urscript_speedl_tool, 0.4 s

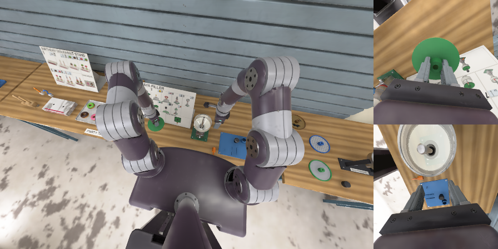R 185 681 355, -1 100 -1, 22 1 98, 60. L -218 772 397, 0 100 1, -62 -1 79, 29. Base. Camera 1686, 0 90 45, 100 0 0

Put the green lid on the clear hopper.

speedl(in_tool([-0.172, 0.002, 0.149, 0.00, 0.00, 0.00]), a=5) # right
rq_move(92) # right
speedl(in_tool([-0.148, -0.106, -0.130, 0.00, 0.00, 0.00]), a=5) # left
rq_move(202) # left
set_base([0.000, 0.000, 0.000])
